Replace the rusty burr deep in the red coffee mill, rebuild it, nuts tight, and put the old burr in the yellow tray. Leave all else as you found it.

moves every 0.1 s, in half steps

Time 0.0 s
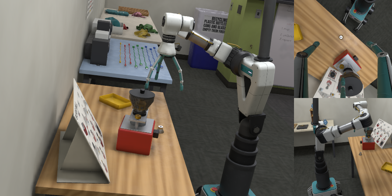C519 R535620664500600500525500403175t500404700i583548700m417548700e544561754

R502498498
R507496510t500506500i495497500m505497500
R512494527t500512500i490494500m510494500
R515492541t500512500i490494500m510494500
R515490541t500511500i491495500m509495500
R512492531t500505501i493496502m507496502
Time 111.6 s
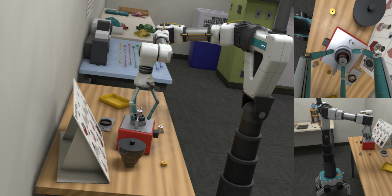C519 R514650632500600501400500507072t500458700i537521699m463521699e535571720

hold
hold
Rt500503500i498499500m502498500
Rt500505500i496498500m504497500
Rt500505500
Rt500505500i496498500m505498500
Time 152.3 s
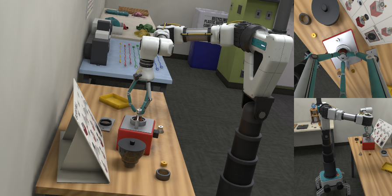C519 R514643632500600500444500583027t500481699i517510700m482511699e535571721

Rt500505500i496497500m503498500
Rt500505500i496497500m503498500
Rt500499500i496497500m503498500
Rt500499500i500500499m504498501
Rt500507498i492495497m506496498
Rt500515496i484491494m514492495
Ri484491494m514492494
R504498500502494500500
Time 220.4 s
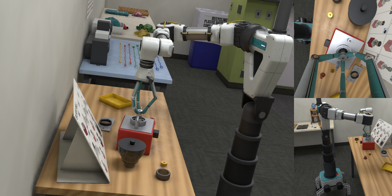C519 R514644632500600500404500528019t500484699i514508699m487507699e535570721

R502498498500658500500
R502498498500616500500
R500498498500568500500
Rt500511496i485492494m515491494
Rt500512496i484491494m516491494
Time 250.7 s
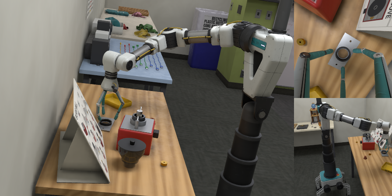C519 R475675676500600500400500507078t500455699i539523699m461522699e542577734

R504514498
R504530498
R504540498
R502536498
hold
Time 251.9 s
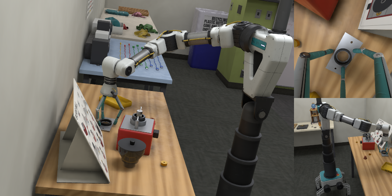C519 R475682676500600500400500507077t500455699i539522699m461522699e542581732

Ri496498500m504498500
Rt500504500i496498500m504498500
Rt500504500i496498500m504498500
Rt500504500i496498500m504498500
Rt500504500i496498500m504498500
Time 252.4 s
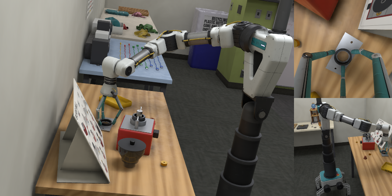C519 R475682676500600500400500507063t500463699i533519699m467519699e542581732

Rt500504500i496497500m504498500
Rt500499500i496497500m500500501
Rt500500501i499499500m501499500
Rt500513498i484491496m517490496
Rt500526493i468482489m533481489
R504494498t500534489i458476483m542476483
R508474493
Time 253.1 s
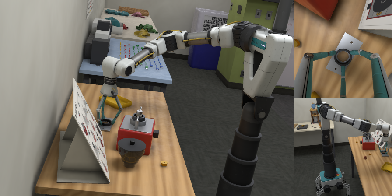C519 R475682676500600500400500507055t500467698i529517699m470518699e542581732

R513448485t500531491m541474483
R528412468t500530491i459475483m541473483e497462518
R543382451e495452518
R556362438e493444517
R563354429e493444511
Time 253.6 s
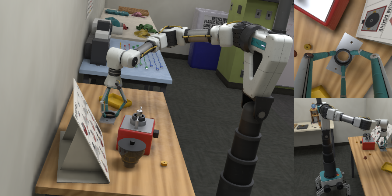C519 R480666670500600500400500507055t500468698i529517699m470519699e542574736

R569352427e490444503
R571354423e487446493
R578364414e485450483
R585378404e480456469
R597414391e477472456
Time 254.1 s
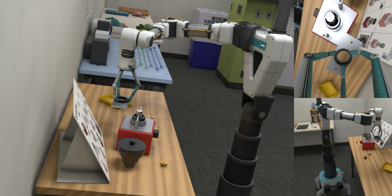C519 R494640654500600500400500507055t500468698i529517699m470519699e539563734

R604450384e476490448
R601488391e478506443
R588510406e480512443
R565520431
R543520453
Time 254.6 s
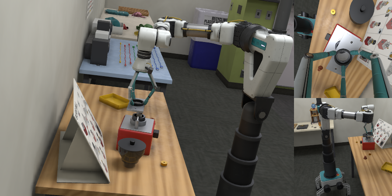C519 R512636635500600501400500508055t500468698i529517699m470519699e535563723

R524512474i459477483
hold
hold
R504498498
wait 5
R504504498500502500500
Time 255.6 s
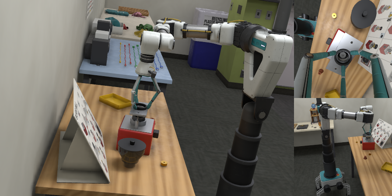C519 R514638632500600500400500507055t500468698i528518699m470519699e534564721

R506512498
R506518498
R506518498
hold
hold
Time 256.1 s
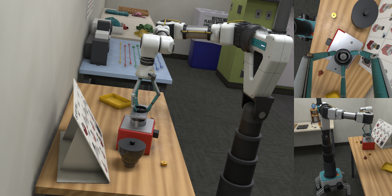C519 R515641632501600500400501508055t500468698i528518699m470519699e534566721

R502498498
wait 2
R502506498
R502516500
R502520500
R502518500
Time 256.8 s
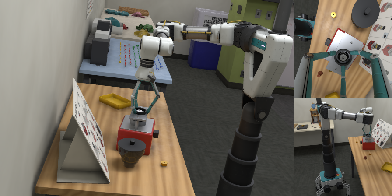C519 R515644632500600500400500508055t500468698i528518699m470519699e535567721

hold
R504504498
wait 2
Rt500515497i479487494m522486494
Rt500499500i500500501m500500501
Ri501500500m499500500
Rt500499500i501501500m499501500
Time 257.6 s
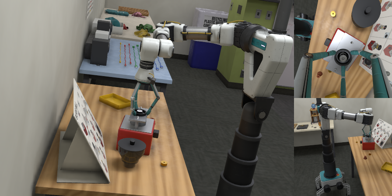C519 R515645632500600500400500508059t500465698i530519699m468520700e535568721

Rt500499500i501501500m499501500
Rt500498500i502501500m498501500
Rt500491500i509504500m493503500
Rt500491501i511504500m492504500
Ri510504500m492503500
Ri507502500m494502500
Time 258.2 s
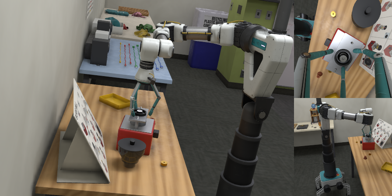C519 R515645632500600500400500508079t500456699i540523699m460523699e535568721

hold
hold
R502490498i501500501
R502474498i500500501m500500501
R502464498i499500501m502499501
R502462498i497499500m503499500
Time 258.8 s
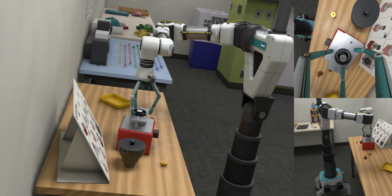C519 R515643632500600500400500508082t500455699i543524700m458524700e535567721

R504470500i497499500m503499500
hold
Ri498499500
hold
hold
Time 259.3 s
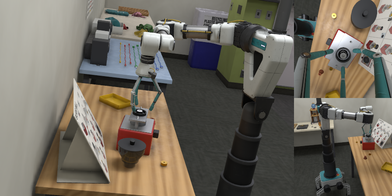C519 R515639632500600500400500508077t500455699i539522700m461523700e534566721

hold
R515494483500484500500t500505500i495497500m505497500
R532488466500466500500t500511500i490495500m510494500
R556484436500436500500t500512500i489494500m511494500e487490453
R576484412500410502500t500512500i489494500m511494500e483490433
R593490395500390500500t500504500i495497499m505497499e482492411
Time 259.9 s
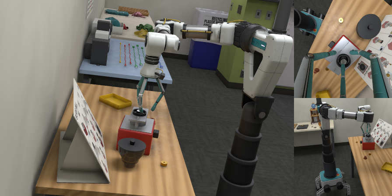C519 R521637624500600500402500481050t500469699i527516700m473516700e533564715

R598502387500378500500t500514497i482489495m518489495e483496401
R593530395500370500500t500503500i497498500m503498500
R584560406500366500500t500511498i487493497m513492497
R569594425500366500500t500496501i507504502m493504502
R556618438500366500500t500496501
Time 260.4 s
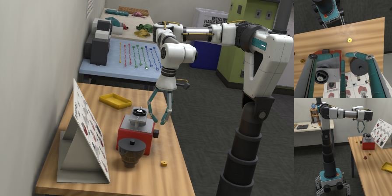C519 R538644605500600501450501413022t500480698i514508697m486508697e531567695

R547634451500370498500e512560443
R541636457498376500500e512554449
R536624463498390500500
R530606470498406500500
R523578478498432500500
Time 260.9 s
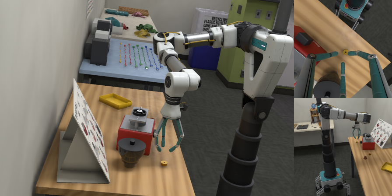C519 R546669597500600501528501404039t500474699i522513699m477513699e533577685

R515552485500454500500
R509528491
hold
hold
hold
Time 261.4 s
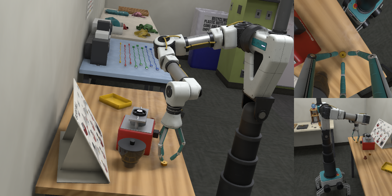C519 R547676595500600501546501411039t500474699i522513699m477513699e534580682

hold
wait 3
R500518498
R500534498
R500542498
R500536500
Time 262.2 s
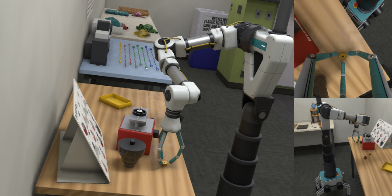C519 R547681595500600501546501411039t500474699i522513699m477513699e535583681

R500522498
hold
R504504498
hold
hold
hold
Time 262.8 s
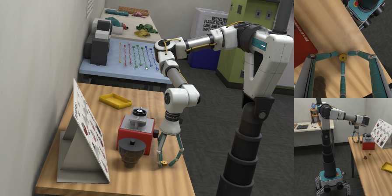C519 R547684595500600501546500411039t500474699i522513699m477513699e536584681

Rt500502500i498499500m502499500
Rt500504500i496498500m504498500
Rt500504500
Rt500504500i497498500m504498500
Rt500504500i497498500m503498500
Rt500504500i497498500m503498500
